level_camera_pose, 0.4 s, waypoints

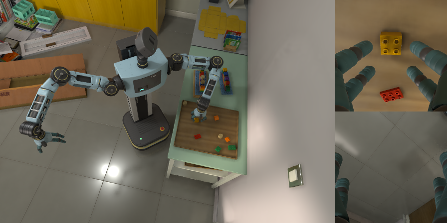R -618 1130 382, 0 100 0, 88 0 47, 112, tips 19 -66 131, 19 66 131, -19 66 131, -19 -66 131. L 294 1297 659, 0 100 0, 100 0 -1, 43, tips 19 30 131, 19 -29 131, -19 -29 131, -19 29 131. Base. Camera 1358, 5 88 48, 100 -5 0
R345782345500600500588500547112t500500500i500500500m500500500r500500500 L573824415500600500600500499043t500500500i500500500m500500500r500500500 B500500500

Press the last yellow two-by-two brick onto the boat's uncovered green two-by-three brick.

R345783345 L573833412500600501600500498036t500497500i500503500m500504500r500496500
